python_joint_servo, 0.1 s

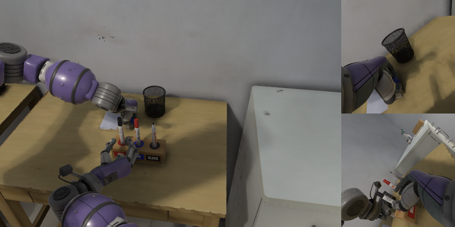R joints 97 14 -114 110 144 88 18, 487 131 839, 55 84 0, 84 -54 -5, 25, tips 15 27 124, 23 67 125, 6 67 125, -10 40 66. L joints 112 50 -99 97 41 -76 102, 596 279 747, 3 -2 -100, -75 -67 -1, 3, tips 17 -33 107, 18 -57 109, 7 -45 63, -10 -44 55. Torso joints 315. Base. Camera 280 -439 1428, 43 64 -63, 83 -56 0
right.servo_j([1.685, 0.238, -1.994, 1.924, 2.516, 1.528, 0.323])
right.gripper.move(0.025)
right.move_thumb(0.015, 0.027, 0.124)
right.move_index(0.023, 0.067, 0.125)
right.move_middle(0.006, 0.067, 0.125)
right.move_ring(-0.010, 0.040, 0.066)
left.servo_j([1.949, 0.872, -1.726, 1.691, 0.714, -1.323, 1.785])
left.gripper.move(0.003)
left.move_thumb(0.017, -0.033, 0.107)
left.move_index(0.018, -0.057, 0.109)
left.move_middle(0.007, -0.045, 0.063)
left.move_ring(-0.010, -0.044, 0.055)
torso.move(0.315)
base.move(0.000, 0.000, 0.000)

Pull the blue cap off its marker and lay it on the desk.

right.move_thumb(0.015, 0.027, 0.125)
right.move_middle(0.005, 0.067, 0.126)
right.move_ring(-0.010, 0.040, 0.065)
left.gripper.move(0.005)
left.move_thumb(0.018, -0.031, 0.107)
left.move_index(0.018, -0.059, 0.109)
